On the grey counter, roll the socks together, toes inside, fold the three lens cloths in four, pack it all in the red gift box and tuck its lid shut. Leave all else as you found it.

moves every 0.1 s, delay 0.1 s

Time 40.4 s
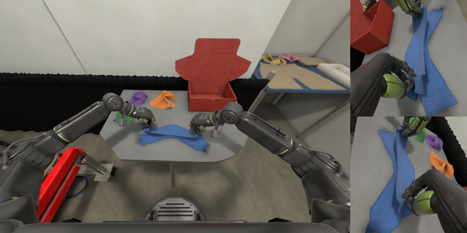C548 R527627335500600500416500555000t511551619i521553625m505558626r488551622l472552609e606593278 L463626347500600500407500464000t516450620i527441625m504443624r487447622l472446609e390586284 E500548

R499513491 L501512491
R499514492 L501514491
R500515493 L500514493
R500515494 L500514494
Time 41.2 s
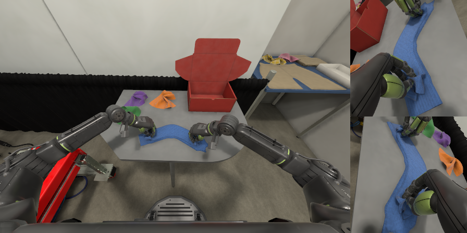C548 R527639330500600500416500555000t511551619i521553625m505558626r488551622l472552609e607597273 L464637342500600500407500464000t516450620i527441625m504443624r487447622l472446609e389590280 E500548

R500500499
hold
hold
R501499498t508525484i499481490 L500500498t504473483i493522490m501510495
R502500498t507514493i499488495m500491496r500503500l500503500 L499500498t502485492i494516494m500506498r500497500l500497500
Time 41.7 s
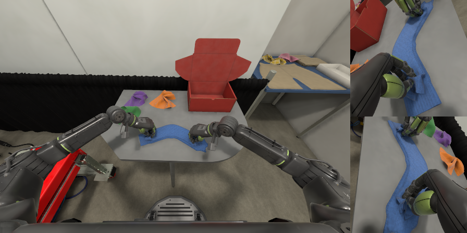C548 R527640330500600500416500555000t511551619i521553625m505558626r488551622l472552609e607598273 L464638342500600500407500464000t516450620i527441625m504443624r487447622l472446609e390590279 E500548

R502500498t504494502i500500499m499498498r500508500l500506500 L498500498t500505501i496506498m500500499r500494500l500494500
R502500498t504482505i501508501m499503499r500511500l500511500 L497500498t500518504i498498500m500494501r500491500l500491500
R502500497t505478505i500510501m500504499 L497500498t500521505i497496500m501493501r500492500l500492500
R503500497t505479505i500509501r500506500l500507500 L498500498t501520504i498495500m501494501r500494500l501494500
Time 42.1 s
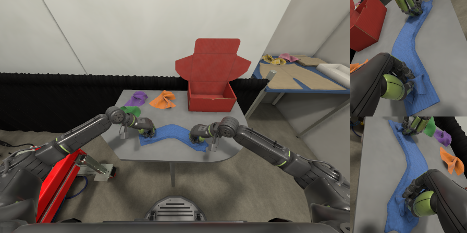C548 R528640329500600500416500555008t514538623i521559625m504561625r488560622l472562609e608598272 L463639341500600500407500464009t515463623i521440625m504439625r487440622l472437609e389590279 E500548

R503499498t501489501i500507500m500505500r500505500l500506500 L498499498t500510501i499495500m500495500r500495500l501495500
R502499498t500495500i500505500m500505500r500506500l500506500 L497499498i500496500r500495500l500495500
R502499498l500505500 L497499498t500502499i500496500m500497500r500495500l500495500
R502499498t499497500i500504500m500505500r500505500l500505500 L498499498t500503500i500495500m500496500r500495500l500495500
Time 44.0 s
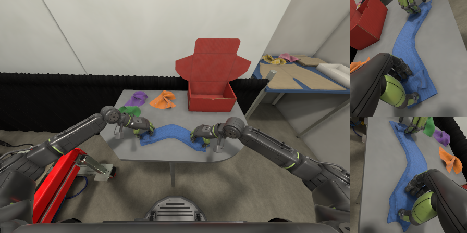C548 R531637327500600500416500555040t515519624i521574625m504574625r488575622l472577609e611595269 L459636340500600500407500464040t515481624i521425625m504426625r487425622l472423609e386589277 E500548

R507492495 L497477499
R508494495 L496476499
R509496494 L496477498
R510497493 L495478498
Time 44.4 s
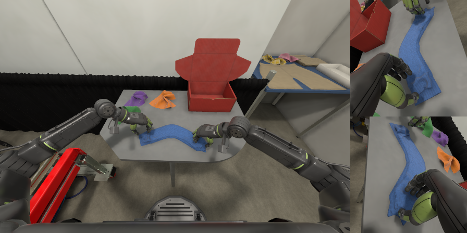C548 R535634325500600500416500555040t515519624i521574625m504574625r488575622l472577609e615592267 L457625340500600501407500464040t515481624i521425625m504426625r487425622l472423609e384584277 E500548

R508499494 L496482498
R506499496 L498487498
L499493499
hold
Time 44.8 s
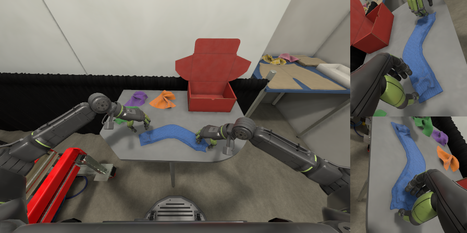C548 R537634323500600500416500555040t515519624i521574625m504574625r488575622l472577609e617591265 L456620339500600501407500464040t515481624i521425625m504426625r487425622l472423609e383582277 E500548

hold
hold
R499500501501500500500
R497502504
R496504506501500501500
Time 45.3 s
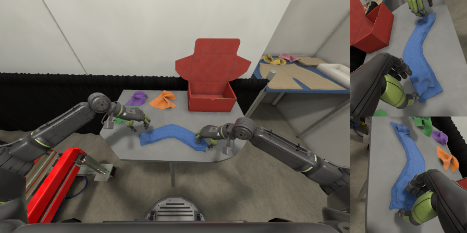C548 R537635324500600500416499555040t515519624i521574625m504574625r488575622l472577609e617591265 L456620339500600500407500464040t515481624i521425625m504426625r487425622l472423609e383582277 E500548

R495505507
R496507505
R497508504
R498507502
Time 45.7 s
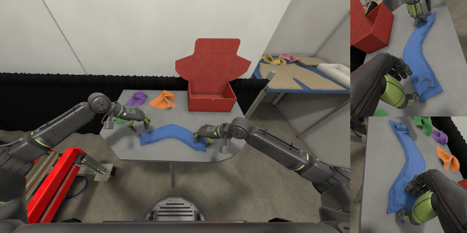C548 R535637327499600501416499555040t515519624i521574625m504574625r488575622l472577609e614593266 L456620339500600500407500464040t515481624i521425625m504426625r487425622l472423609e383582277 E500548

R498505500
hold
hold
hold
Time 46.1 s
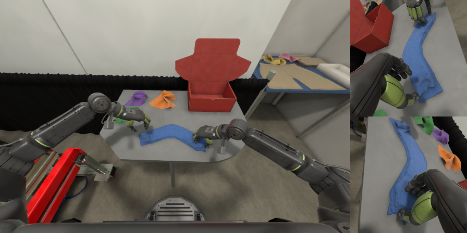C548 R535640327499600501416498555040t515519624i521574625m504574625r488575622l472577609e613594267 L456620339500600500407500464040t515481624i521425625m504426625r487425622l472423609e383582277 E500548

hold
R500501499
R500502499
R500502499
R500501500
R500501500
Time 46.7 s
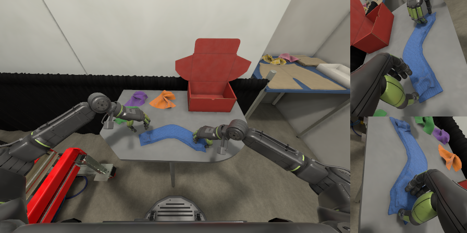C548 R535641327499600501416498555040t515519624i521574625m504574625r488575622l472577609e613595267 L456620339500600500407500464040t515481624i521425625m504426625r487425622l472423609e383582277 E500548

R500501499
R500502499
R500502499
R500502499
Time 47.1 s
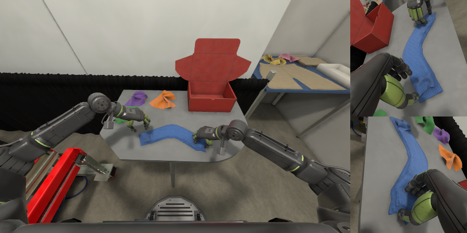C548 R535641328499600501417498555040t515519624i521574625m504574625r488575622l472577609e613595266 L456620339500600500407500464040t515481624i521425625m504426625r487425622l472423609e383582277 E500548

R501502499
Rm500501501
hold
Ri500501500
Ri500502500
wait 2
R500502499t500504499i500499500m500499500r500494500l500494500
Rt501513498i500495500m500497500
R499501500t500504500i500496500m500497500r500496500l500497500
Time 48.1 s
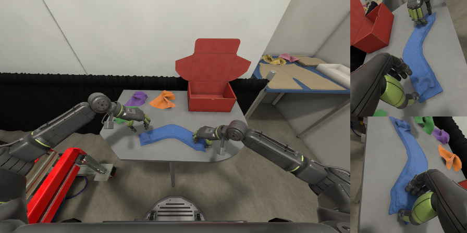C548 R534641328498600502416498555037t515521624i521573625m504573625r488572622l472574609e613595267 L456620339500600500407500464040t515481624i521425625m504426625r487425622l472423609e383582278 E500548

R499501500t501510498i500495499r500497500l500498500
R499502500t500499501i500497500m500496500
R499501500t501510498i500495499m500498500r500497500l500497500
R499501500t502523492i499487497m500494498l500497500
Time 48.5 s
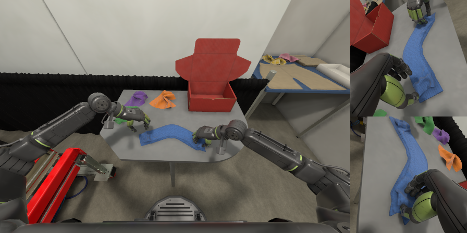C548 R534641328498600501416498555025t516529623i521569625m504569625r488568622l472571609e612595267 L456620339500600500407500464040t515481624i521425625m504426625r487425622l472423609e383582277 E500548

R499502500t504538482i499479493m500490496r500497500l500496500 L500499499
R499502500m500490497r500497500l500496500
R499501500t503520489i500485495m500492498r500496500l500496500
R498500500t503520489r500497500l501496500
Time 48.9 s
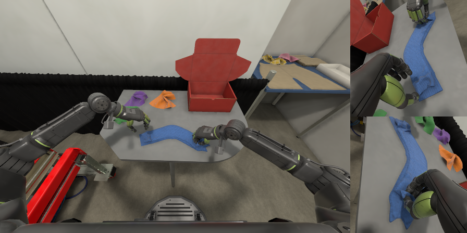C548 R533642329499600501416498555000t517547618i520561623m504561622r488565622l472567609e612596268 L456620339500600500407500464040t515481624i521425625m504426625r487425622l472423609e383582277 E500548

R498501500t503521489i499483494m501494499r500497500l501496500
R498502500t503522488i499482494m501493499r500497500l500496500
R498502500i499481493r500497500l500497500
R498501500t503523487i500480493m500493498r500497500l500498500
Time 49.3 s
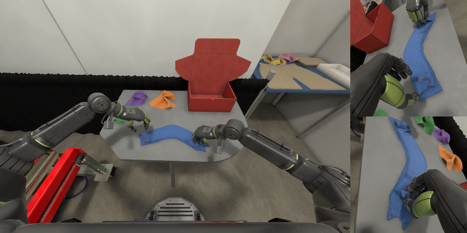C548 R532642329498600501416498555000t517548618i520561624m504559623r488561622l473562609e611596268 L456620339500600500407500464040t515481624i521425625m504426625r487425622l472423609e383582277 E500548

R498502500t503524486i499479492m500492497r500497500l500498500
R498502500l500498500
R498502499t503525485i498478491r500498500l500498500
R499502499l500498500
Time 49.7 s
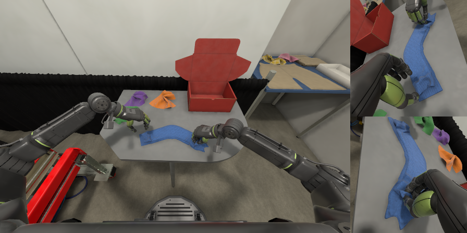C548 R531642330498600501417498555000t518548619i522561624m504556623r488557622l472559609e610597269 L456620339500600500407500464040t515481624i521425625m504426625r487425622l472423609e383582277 E500548

R499501499m501494498r500499500
Ri497477491r500499500
R500502498t502526485m500494498l500499500
Rt503526484r500499500
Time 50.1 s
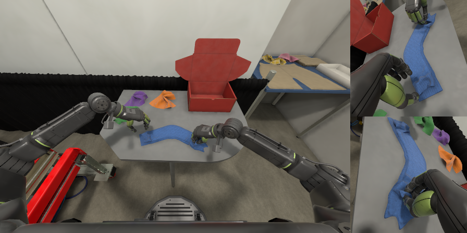C548 R531641330498600501416498555000t518548619i521561625m505555623r488556622l472557609e610597270 L456620339500600500407500464040t515481624i521425625m504426625r487425622l472423609e383582277 E500548

Ri503476490m500493497r500499500l500499500
Rt503526484i504475490r500498500l500499500
Rt502526484
Rl500499500
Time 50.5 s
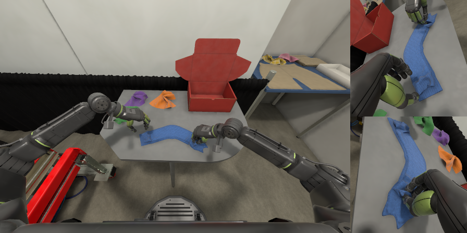C548 R531641330498600502417498555000t521550619i524562626m504551622r488554622l472556609e610597270 L456620339500600500407500464040t515481624i521425625m504426625r487425622l472423609e383582277 E500548

Ri499474489
hold
R501501499
R502498498
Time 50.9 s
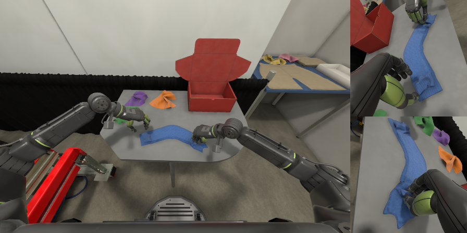C548 R531641330498600501416498555000t519551619i517563625m504551621r488553622l472555609e610597270 L456620339500600500407500464040t515481624i521425625m504426625r487425622l472423609e383582277 E500548

R502497497
R503496495
R504497494
R506498492
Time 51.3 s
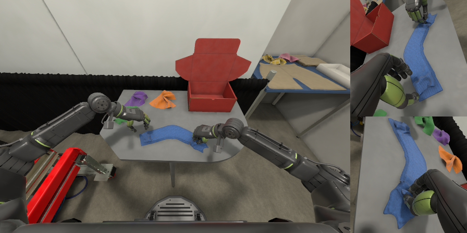C548 R532641329499600501416498555000t519551619i516563625m504551622r488553622l472555609e611596269 L456620339500600500407500464040t515481624i521425625m504426625r487425622l472423609e383582277 E500548

R506498492
R506498494
R504499497
hold
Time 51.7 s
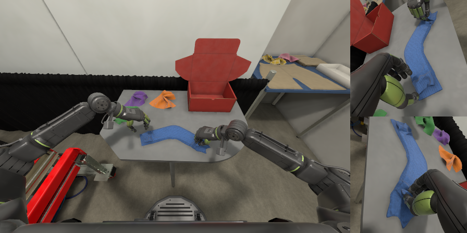C548 R534640326499600501416498555000t519551619i516563625m504551622r488553622l472555609e613595266 L456620339500600500407500464040t515481624i521425625m504426625r487425622l472423609e383582277 E500548

R500499499
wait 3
R501499498t502523485i504475490
R502500498t500515492i504478492m501499500r500502500l500501500
R503500498t498497501i504488497m500505502r500505500l500505500
